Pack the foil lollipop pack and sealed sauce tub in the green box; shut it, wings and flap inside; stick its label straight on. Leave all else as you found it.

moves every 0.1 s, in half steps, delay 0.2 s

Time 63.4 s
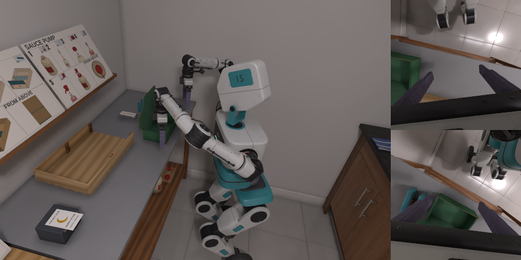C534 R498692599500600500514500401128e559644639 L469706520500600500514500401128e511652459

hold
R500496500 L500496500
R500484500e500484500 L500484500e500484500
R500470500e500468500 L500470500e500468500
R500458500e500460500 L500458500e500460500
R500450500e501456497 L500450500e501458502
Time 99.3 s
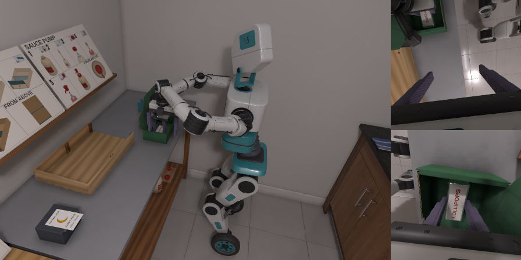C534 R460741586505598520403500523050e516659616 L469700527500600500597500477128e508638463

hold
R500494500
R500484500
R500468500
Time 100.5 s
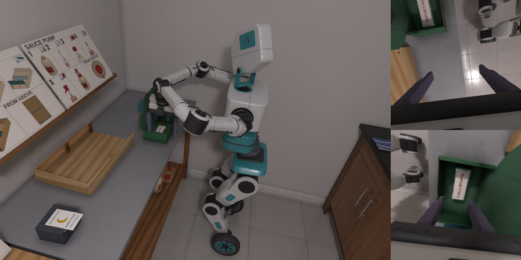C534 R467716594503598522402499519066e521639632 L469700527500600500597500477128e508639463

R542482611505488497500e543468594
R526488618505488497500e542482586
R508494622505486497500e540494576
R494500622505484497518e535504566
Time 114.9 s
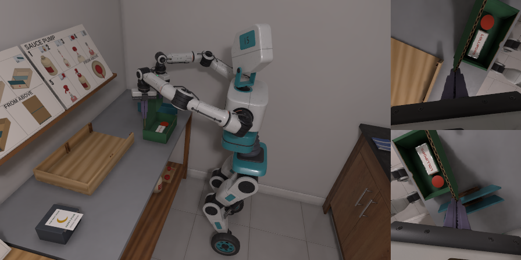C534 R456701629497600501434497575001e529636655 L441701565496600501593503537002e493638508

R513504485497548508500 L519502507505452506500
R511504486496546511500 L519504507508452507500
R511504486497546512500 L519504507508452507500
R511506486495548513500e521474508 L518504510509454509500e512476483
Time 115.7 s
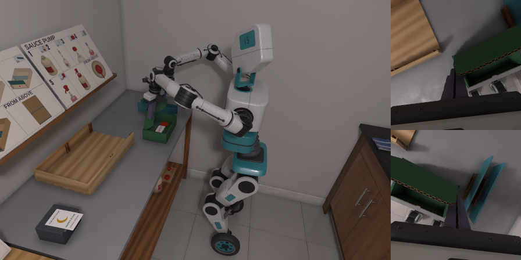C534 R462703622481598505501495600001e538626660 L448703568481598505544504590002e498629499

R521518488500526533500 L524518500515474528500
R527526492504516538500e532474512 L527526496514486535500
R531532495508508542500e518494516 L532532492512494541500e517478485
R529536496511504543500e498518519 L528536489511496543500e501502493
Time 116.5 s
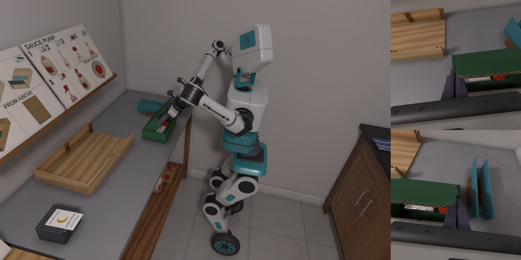C534 R472714618431571516525502597001e541627665 L459714568431571516522499598002e501626496

R506524499506502528500 L507526497508498527500e472550548
R502514499503502516500 L504514498507498515500e485530529
R500504500 L502506499
L500500500500500500500
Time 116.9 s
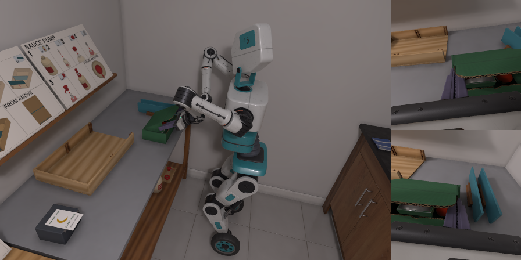C534 R474721617416550520524503597001e530636658 L462721567416550520522497598002e494635506

hold
hold
hold
R501500502500500500512 L500500500500500500512
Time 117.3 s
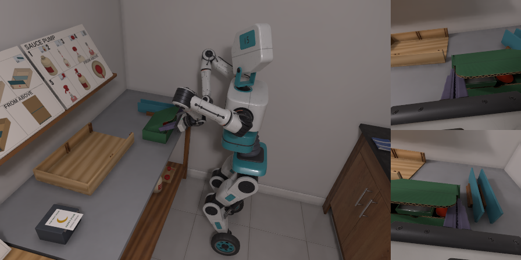C534 R474721617415549520524503597001e530636658 L462721567415549520521497598002e494635506

hold
hold
R500500500
hold
hold
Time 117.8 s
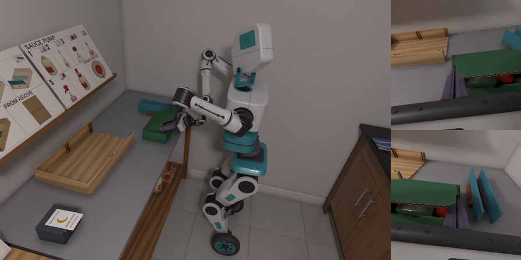C534 R474721617415549520524503597010e531636659 L462721567415549520521497598008e494635506

R504498498499500498500 L504498498501500497500
R514492496496500491500 L514492496498500492500
R527484496496502482500 L527484492496500482500
R541476494495502469500 L541476488493500470500
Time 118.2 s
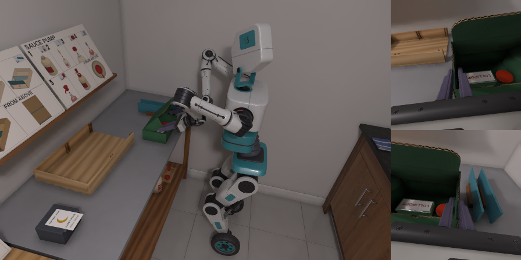C534 R475721617416550520524503597013e532635660 L463721567416550520521497598014e495634504

R550470490494498463500 L545472479491500462500
R552462485496492462500e567442526 L540472468492502459500e549452416
R547454478501484464500e565444516 L521476451498504461500e556472386
R539442469511474471500e558450506 L492480425505506463500e561510351
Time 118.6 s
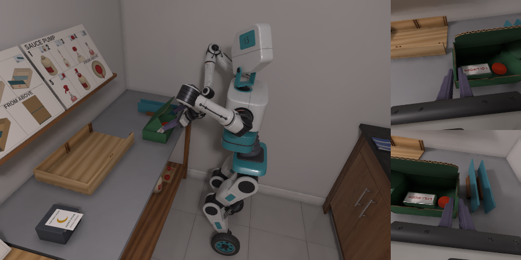C534 R484715616430569517524501597013e544624665 L471715563430569517521497598014e503623490

R530434464518464476500e546458499 L462486423508508465500e554546350
R520430462523460478500e533466491 L434488451511510466500e522572400
R512432464524462480500e520472482 L414490485509510467500e487566462
R500434467523464483500e508478479 L401492510507508468500e460540518
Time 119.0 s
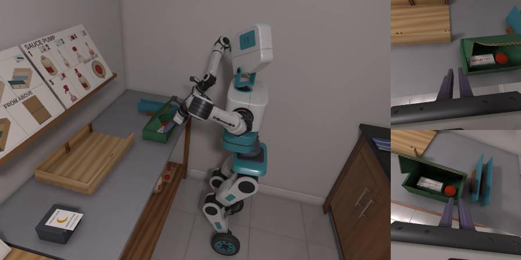C534 R492701608442581511502488599013e554614666 L467711548452585523524487596014e513632462

R490436469520468486500e498484477 L397492525506508471536
R479442472517474490500e490490474 L404494535505508473500
R465448476515478493540e485494472 L413498540506508475500
R451454479511482495540 L429506557507506477500
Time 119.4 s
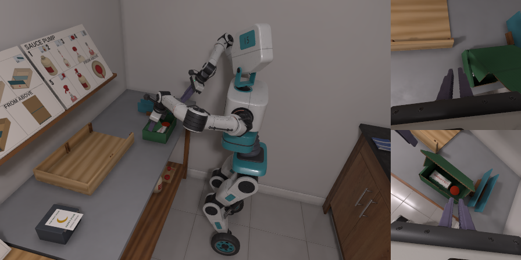C534 R492686601450586510474473593013e554610660 L445709551476592531525475594014e502639471

R441458481509486496540 L446514578506506480500
R432470487506492499540 L465524602503506483500
R428482491503496501540 L482534614502504486500
R441490496501498502540 L501550607501502488500
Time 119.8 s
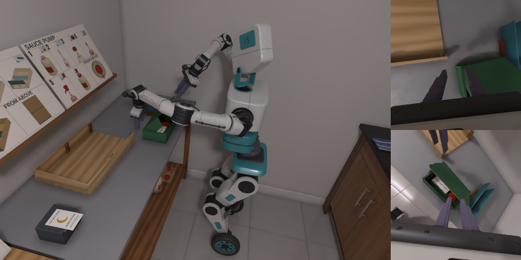C534 R480676596452587511462467586045e548611653 L431711566495593537524466591050e491647497

R462496500501500502540 L516564592501502493500
R482498499501500502540 L521564565
R495500498500500500540 L520554539
R499500498498500501537 L513530518
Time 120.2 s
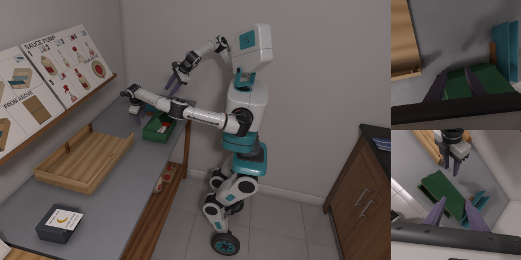C534 R469675595452587512461466586072e544613650 L433722588505592538524462590050e489657517

L504510505
hold
hold
hold
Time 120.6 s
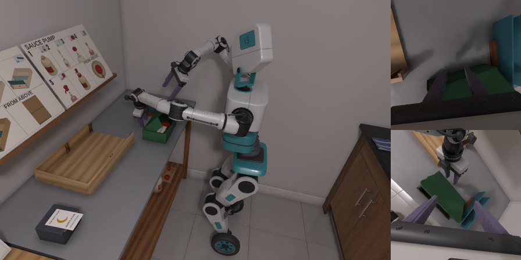C534 R469675595452587511461467586120e544613650 L435728591504593538524462590050e489658516

hold
L502518499
R501502502501500502500 L504536498499498498500
R503516501503500507500 L507538497
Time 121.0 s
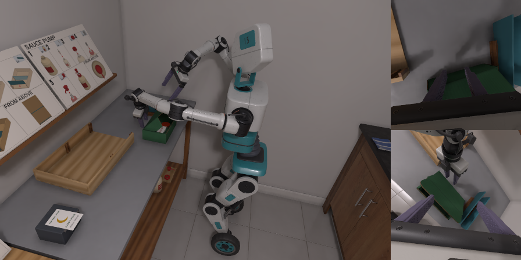C534 R469675595452587511461467586120e544613650 L435729591504593538524463590050e489659516

R502528499503498512500 L512526497
R497526499502498510500
R490518502
R490516502 L501502502
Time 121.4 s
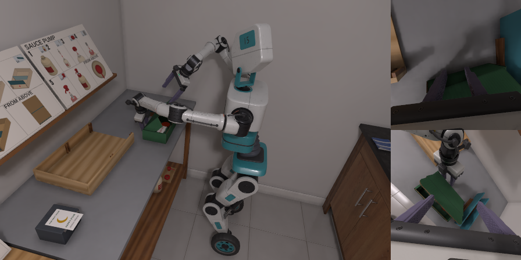C534 R469679595446583513463463585120e544613651 L437735590504593537523463590050e488661514

R494514501501500502500
R502514499501500506500
R508520498503500512500e511490495
R516526497505502515500e515484489
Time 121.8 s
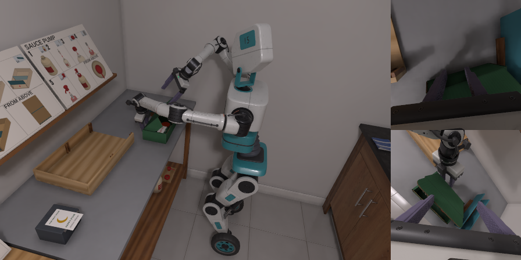C534 R468682595444582512463462585120e544613651 L437736591504593537523463590050e488661515

R521532497507502519500 L502500499
R518534496506502523500
R514536498506502523500
R509536500508502523500
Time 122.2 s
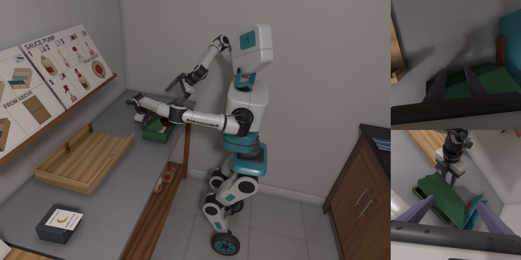C534 R474686594433573514468455584120e547610649 L436735590503593538523463590049e488661515

R503536501507504521500
R495534504507506519500
R491532504507506519500
R491530504506504517500
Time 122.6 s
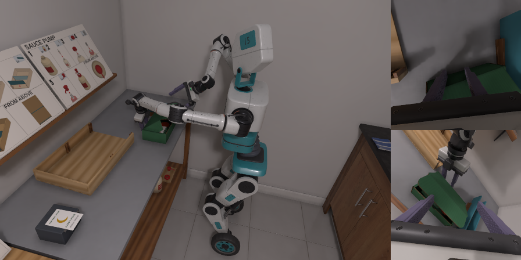C534 R477693593424563515474449582120e546609644 L436735590503593538523463590049e488661515

R495528503505502515500
R495528504506504513500e476510458
R493532503504504509500e476512463
R489532505503502507500e475518470
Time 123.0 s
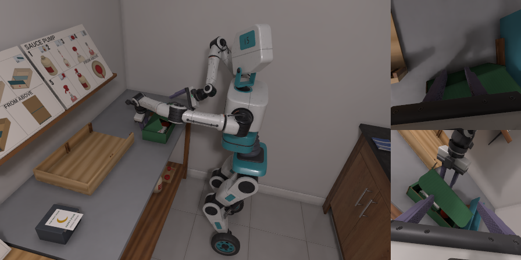C534 R477699593418555518480445581120e541611636 L436735590504593537523463590050e488661514

R486534504503500507500
R483532506503502505500
R481530507
R486528509490508498500
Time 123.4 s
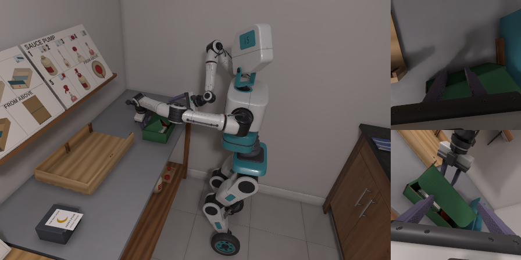C534 R474706594416551519484443580120e535616632 L436735590504593538523463590050e488661514

R494526511481512493500
R498526510482510490500
R499526507489508490500
R499526503492506488500e497508508
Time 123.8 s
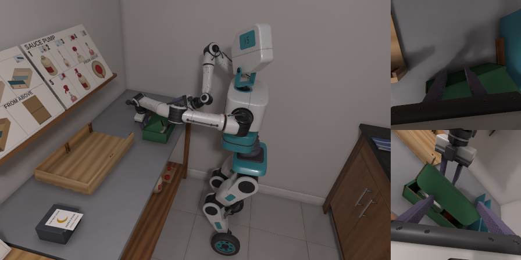C534 R473712596419556518486452587120e533620636 L436735590504593538523463590050e488661514

R499524503494504487500e498504505
R502520504494504492500e495508509
R504518505491508495500e493512508
R509516505487512500500
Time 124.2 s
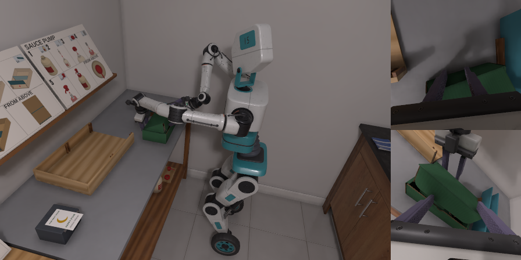C534 R473716596424563517485458589120e532621638 L436735590504593538523463590050e488661514

R511512504486514502500
R520508500494506501500
R523508494506496499500
R516522491514490498500
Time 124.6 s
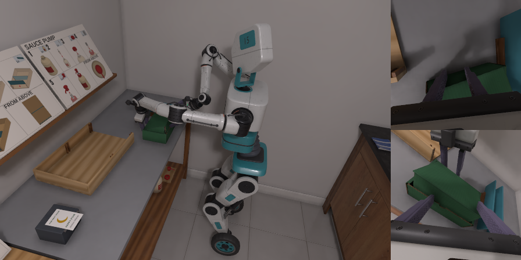C534 R476719596425564517490464593120e531624639 L437736590504593537523463590050e488661514

R500536491515488495500
R494542492513488494500e484518474
R495542494509490496500e485520476
R497534497e487520486
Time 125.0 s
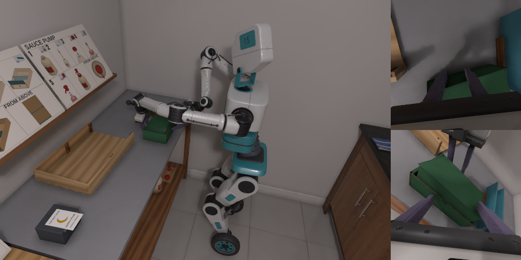C534 R477725595425564518482455587120e528626633 L437736590504593537523463590050e488661514

R499526498500498500500
R500520500
R500512500
R500506500
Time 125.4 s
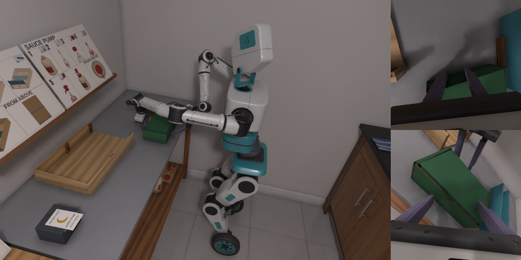C534 R477731594425564518480452585120e525630630 L437736590504593537523463590050e488661514

hold
hold
hold
R506488499 L498486501
R511470499499500498460 L496468502
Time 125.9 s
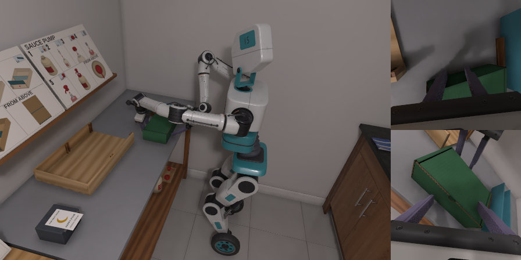C534 R477732594425564518480452586120e525631630 L437736590504593537523463590050e488661514

R511448504497500495460 L495442503
R509436516496502486460e548442551 L493422499498502501510
R500432538494504472500 L497412479494506501500
R488432554492504458460 L500412458487512501500
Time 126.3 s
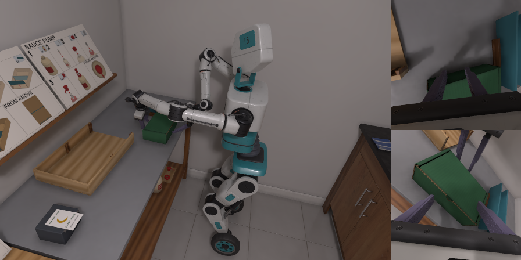C534 R479724595427567517478454586120e531622637 L436726590504593537523463590050e489656515

R480434562487504453460 L501422431479518503500
R477438565486504451461 L501438411476524505500
R477448570486504451500 L487462396475524507500e507464481
R477460574486504451500 L478486389474524510500e504474476
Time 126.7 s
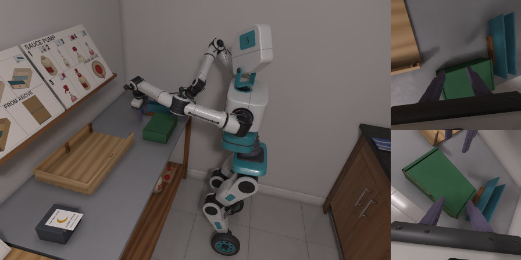C534 R476709607452587513469469590040e544618658 L436708579505596526533474591060e491646514

R477474579486504451500 L474498386474526510500e505482467
R478482576488504455500 L475500384474526510500
R483488559492502468500 L479500382473524513500
R488492536496502482500 L482500380473524513500
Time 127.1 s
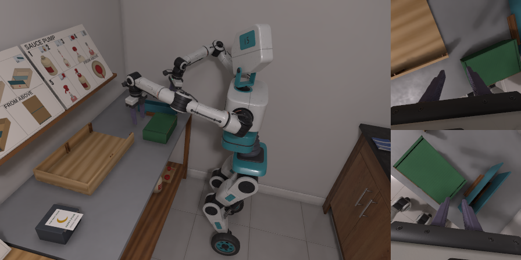C534 R471700624487599503465492593033e540627664 L431704555501600506552494585060e492641506

R495494518498502492500 L484500380475524512500
L484500380475524512500
L485500381475524514500
L487500381475524514500
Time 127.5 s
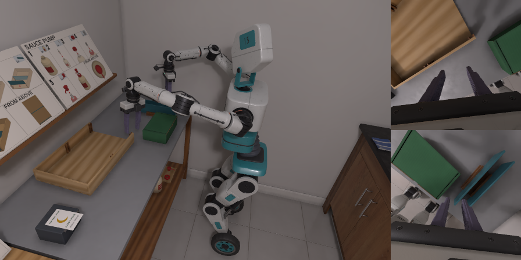C534 R469699631501600499466501594033e537630663 L427704528490599487566516573060e495637491

L487500381478524515500
L485500381479524516500e535512413
L485500381480524518500e540532405
L485500381483524521500e549532405
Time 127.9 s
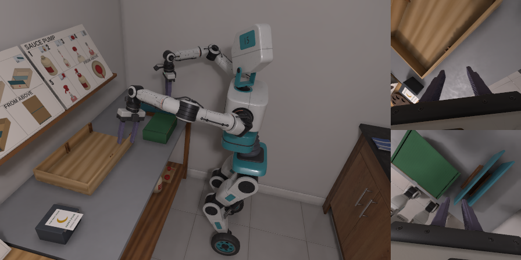C534 R469699631500600500466500594033e537630663 L424704501475593473576536555060e502637473

L485502381484522523500e558542405
L485500381485524525500e564554409
L484500380487524524500e572550418
L484500380487524524500e578554426
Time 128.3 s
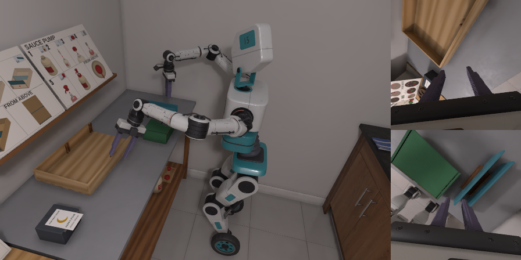C534 R469698631500600500466500594033e537629663 L420704475455583468576555535060e515647451

L485500381484524523500e577562438
L487500381484524523500
L484500380485524525500
L485500381487522524500
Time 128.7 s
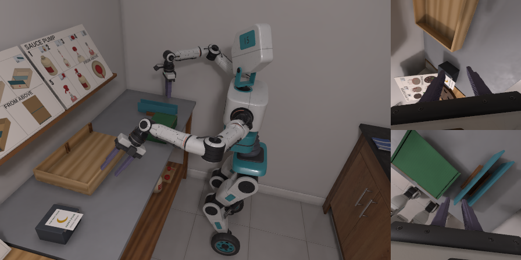C534 R469699631500600500466500594033e537630663 L417705448435570470570570513060e532660437

L487512385489520523500
L483524391491518519500
L473544409495514513500
L461560434498508510500
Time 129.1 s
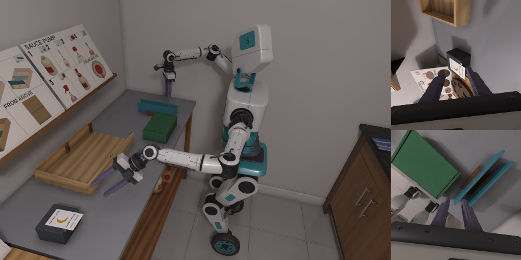C534 R469699631500600500466500594033e537630663 L414706422420555477557582495060e543668433

L458558462
L464546484
L479526497
L492510502
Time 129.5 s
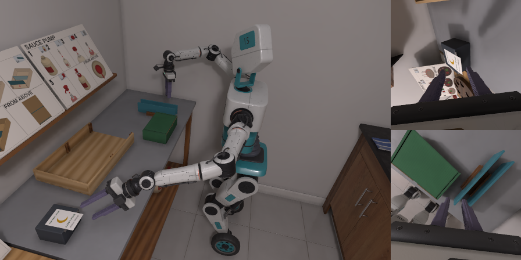C534 R469699631500600500466500594033e537630663 L406718409415550480552585491060e534666436

R500500500
hold
hold
hold
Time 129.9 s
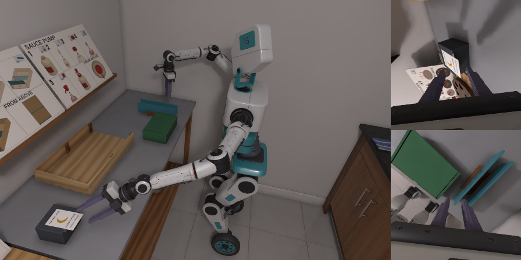C534 R469699631500600500466500594033e537630662 L404720409416550480552585491060e532666437

L496502500
L488504499
L480506496
L474508492
L470508492
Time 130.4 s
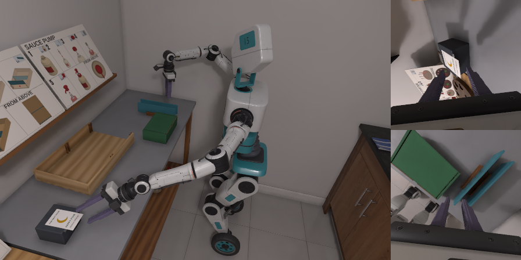C534 R469699631500600500466500594033e537630662 L403721409416550480552585491060e529666439

L471508494
L480506494
L487504495
hold
